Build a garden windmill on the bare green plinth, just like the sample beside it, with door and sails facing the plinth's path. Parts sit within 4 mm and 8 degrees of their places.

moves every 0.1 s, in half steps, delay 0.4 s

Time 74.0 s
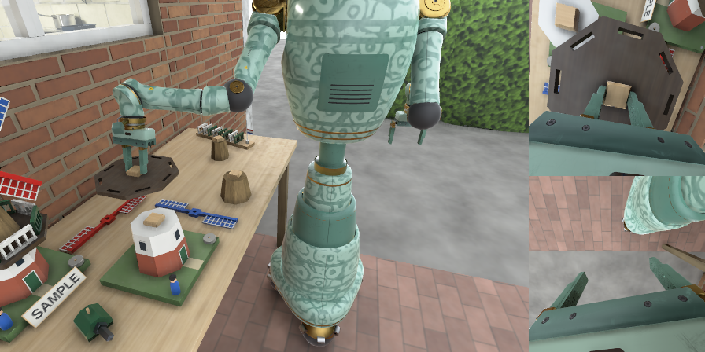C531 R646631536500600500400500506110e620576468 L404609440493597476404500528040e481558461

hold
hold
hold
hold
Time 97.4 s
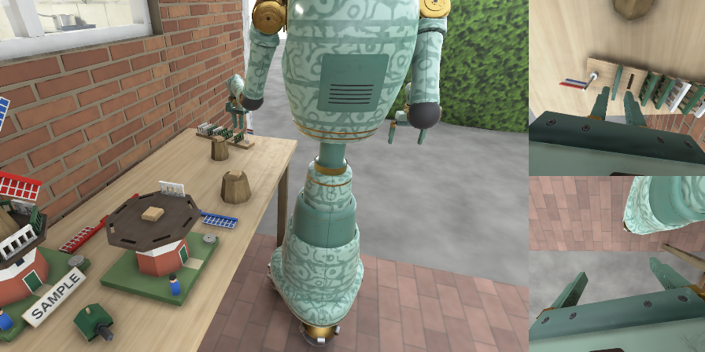C531 R646631536500600500400500506110e620576468 L466643609500600500416500554027e487585540

L500530500
L501516498
L501504498
hold
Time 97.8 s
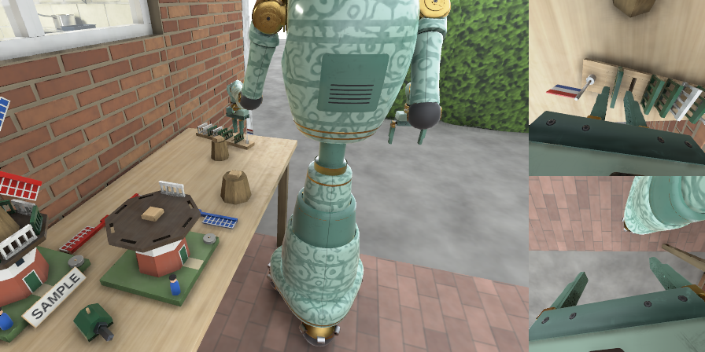C531 R646631536500600500400500506110e620576468 L466651609499600500416500554027e486584541

L500500500502500501473
L500500500
hold
hold
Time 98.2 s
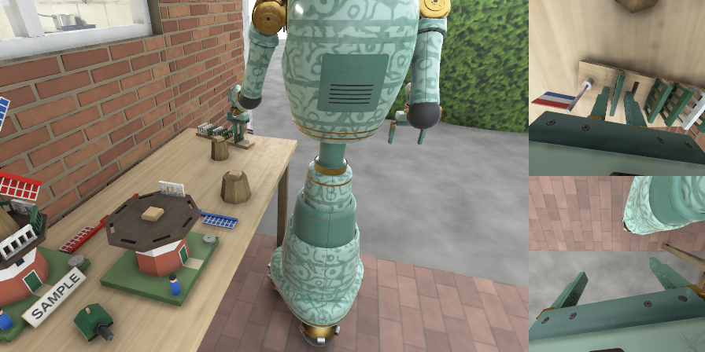C531 R646631536500600500400500506110e620576468 L466655608499600500416500554027e486584541

hold
hold
L500484500
L498468499
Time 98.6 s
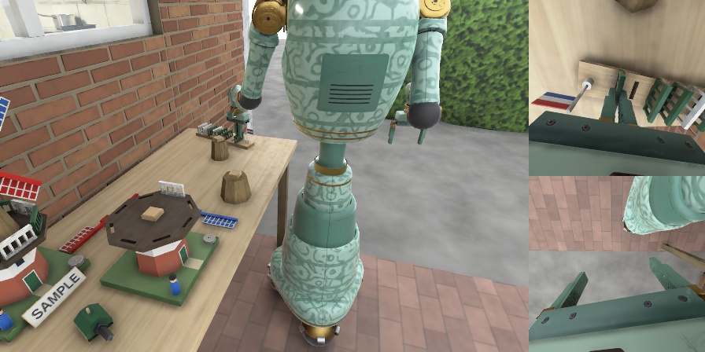C531 R646631536500600500400500506110e620576468 L466655608499600501416499554007e486584541

L496450492498498499500
L495434484498494499500
L493420477498494499500
L488414473498492499500
L489414471498492499500
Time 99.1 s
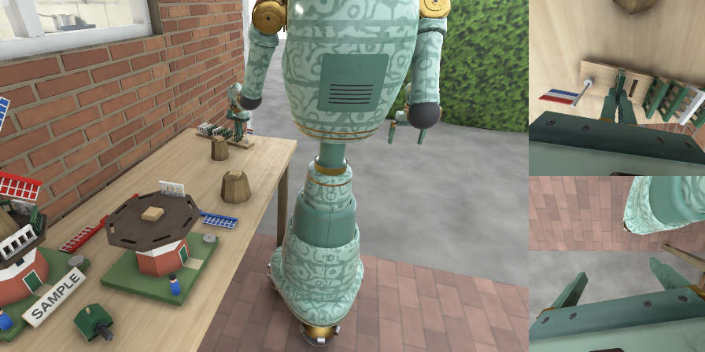C531 R646631536500600500400500506110e620576468 L466652608499600501416499554007e486584540

L489418471498492499500
L491438478498494499500
L494460485
L498480493
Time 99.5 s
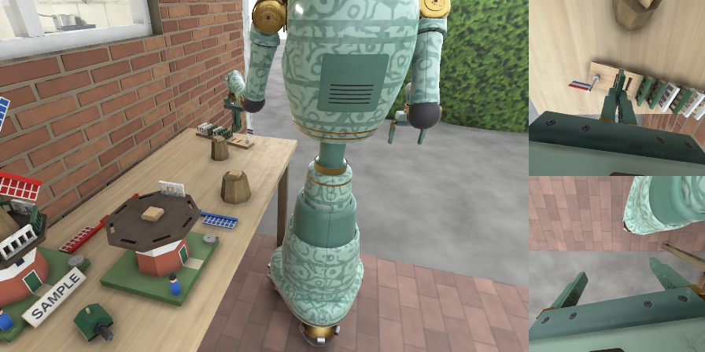C531 R646631536500600500400500506110e620576468 L465635604499600501413499550007e489586536

L499492497
hold
hold
hold
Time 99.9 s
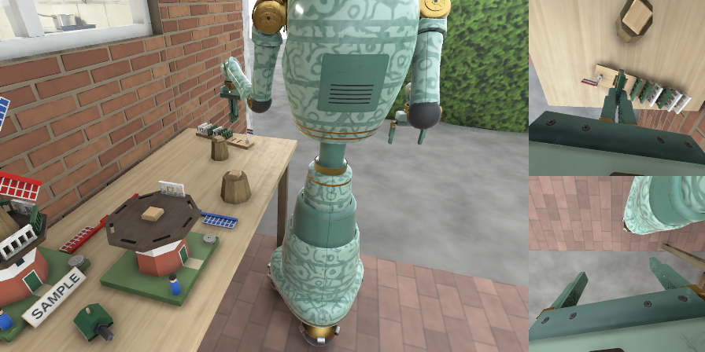C531 R646631536500600500400500506110e620576468 L463622599500600501411499546007e496586538

B497500506
B491500516
B485500528
B480500539
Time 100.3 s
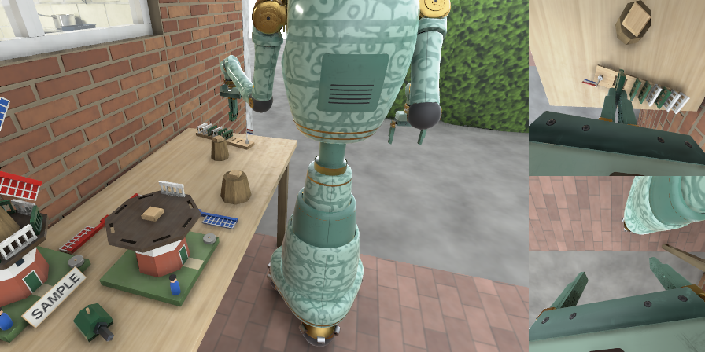C531 R646631536500600500400500506110e620576468 L462621599499600500411500546007e497586539

B475500548
B470500557
B466499565
B463499571
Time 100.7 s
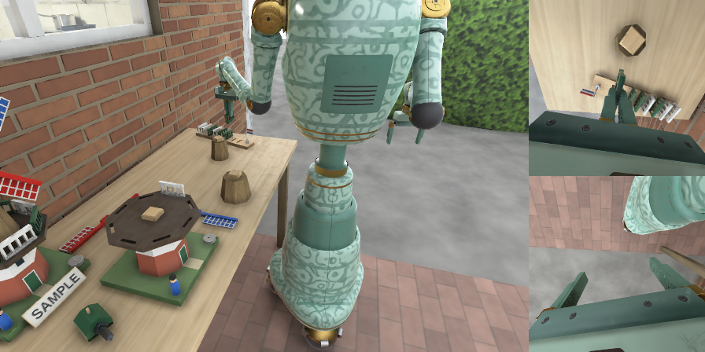C531 R644631536500600500400500500110e621576467 L457621588499600500408500540007e495586532

B461499575
B459499577
B458498579
B460498577
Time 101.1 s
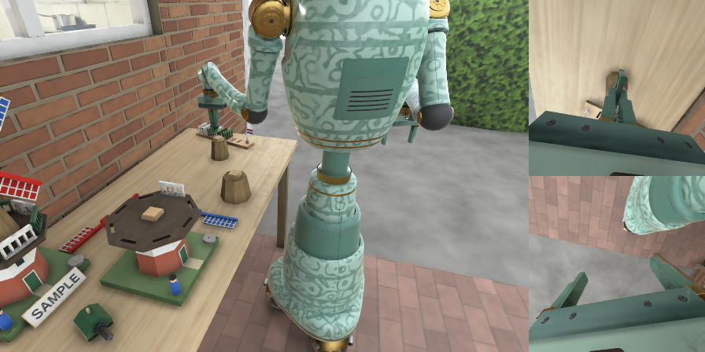C531 R637631537500600500402500482110e627576465 L444621554500600500403500523007e491586508

B462499573
B464499569
B468499561
B472500553
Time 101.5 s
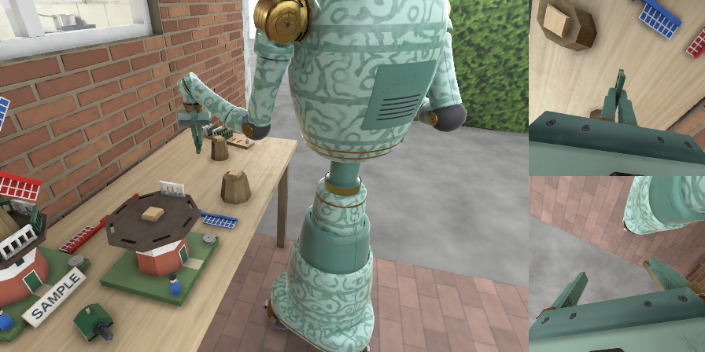C531 R628631535500600500409500460110e635576463 L436621507500600500400500500007e493586473

B477500544
B482500534
B488500523
B494500512
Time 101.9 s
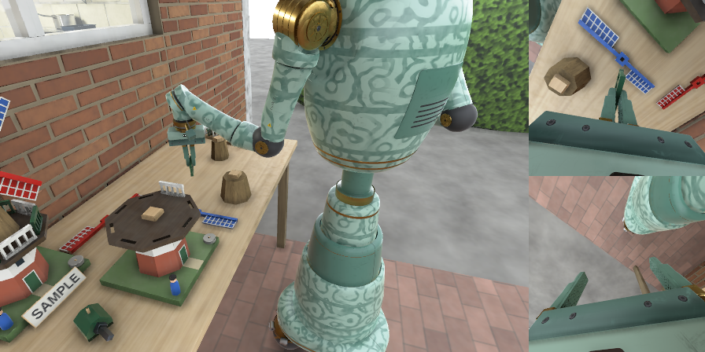C531 R622631532500600500418500442110e643576463 L439621466500600500402500480007e502586444

hold
hold
hold
hold
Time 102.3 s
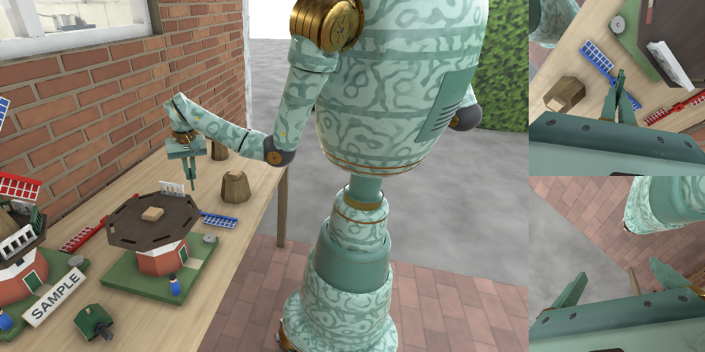C531 R619631531500600500424500435110e647576464 L443621448499600500404500471007e509586430

hold
Le492500478
Le482500447
Le472494427
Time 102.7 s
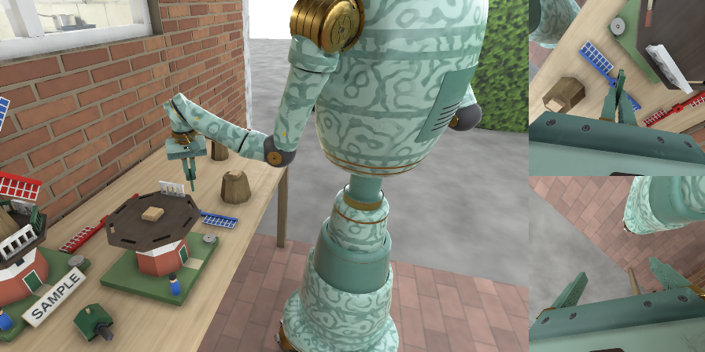C531 R619631531500600500424500435110e647576464 L443621448500600500404500471007e509586429

L499498497e465488421
Le460480419
Le456472418
Le451464420
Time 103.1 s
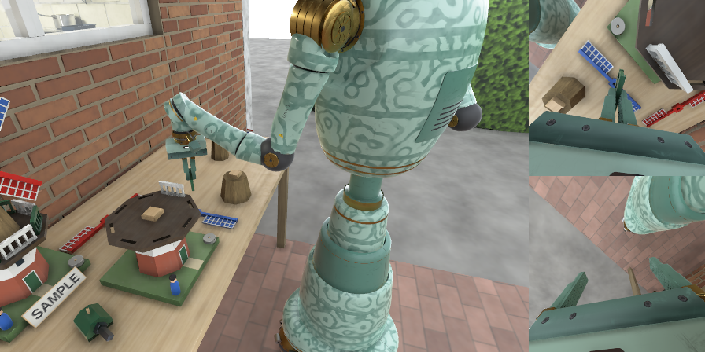C531 R619631531500600500424500435110e647576464 L443621448499600499404499471007e507586424

Le449456426
Le448450434
Le446444442
L511496493501498498500e460452449
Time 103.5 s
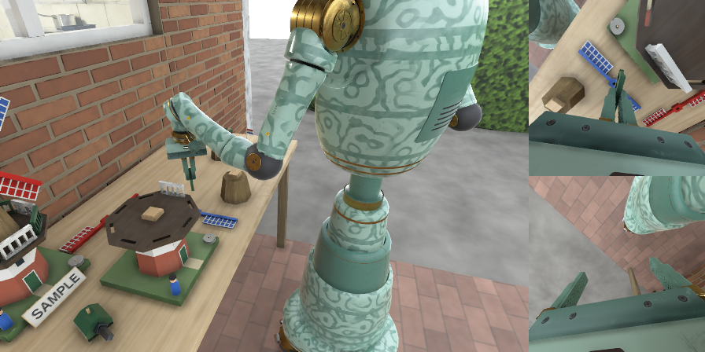C531 R619631531500600500424500435110e647576464 L443621448499600499404499471007e499582407

L528492486501496498500e491472457
L548482472502494501500e515482448
L567468453500490500500e530476430
L565454438501488498500e529462419
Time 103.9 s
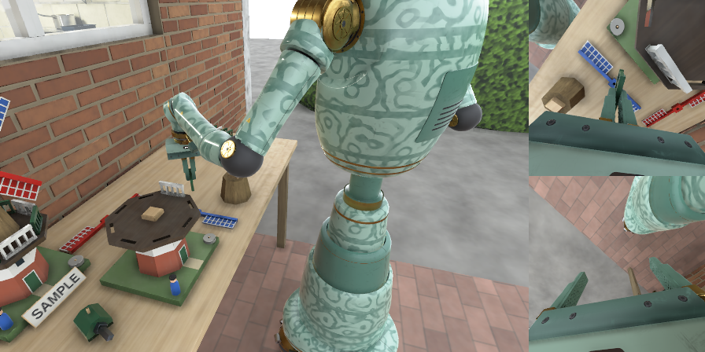C531 R619631531500600500424500435110e647576464 L443621448499600499404499471007e487572393

L541440427501488498500e522448421
L510434425499488497500e515446431
L480436428499488497500
L466462438498490499500
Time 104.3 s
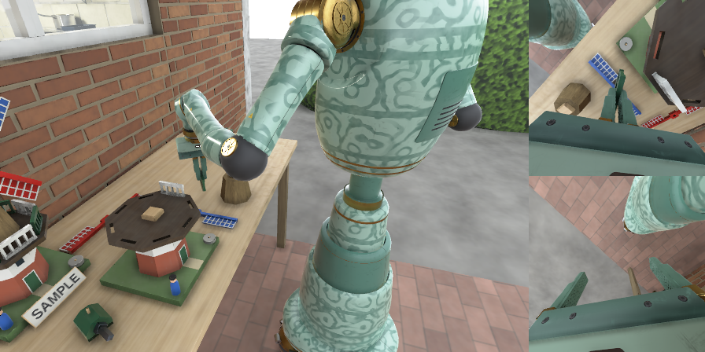C531 R619631531500600500424500435110e647576464 L454615441499600500406499465007e490566380

L468508451498490499500
L477538467500492500500
L489546484499494502500e529538514
L497536497499496502500
